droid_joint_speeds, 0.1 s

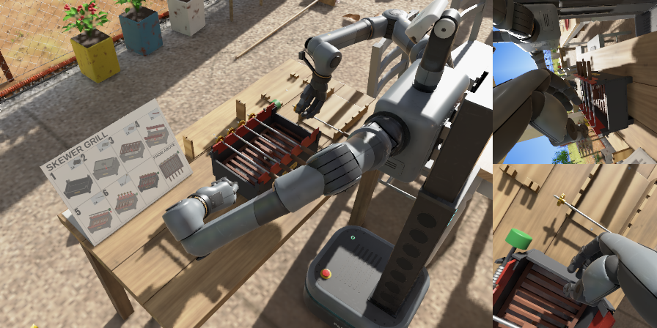R joints 68 58 -63 118 -96 81 -7, 428 -4 164, 18 72 -67, -7 -67 -74, 18, tips 17 29 124, 25 64 125, 6 64 125, -14 64 121. L joints 22 125 -75 83 8 100 -21, 359 523 261, 67 -48 -57, 56 83 -4, 34, tips 17 -22 123, 26 -72 125, 6 -72 125, -13 -40 66. Torso joints 610. Base. Camera -170 1041 1165, 43 -53 -73, -78 -62 -1

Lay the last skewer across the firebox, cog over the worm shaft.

[-0.49, 0.83, 0.10, 0.35, 0.03, -0.38, -0.49, 0.82, 0.000, 0.000, 0.000, 0.000, 0.000, 0.000, 0.000, 0.000, 0.000, 0.000, 0.000, 0.000, 0.00, 0.01, 0.00, 0.02, 0.00, -0.01, 0.00, 0.64, 0.000, 0.000, 0.000, 0.000, 0.000, 0.000, 0.000, 0.000, 0.000, 0.000, 0.000, 0.000, 0.000, 0.000, 0.000, 0.00]
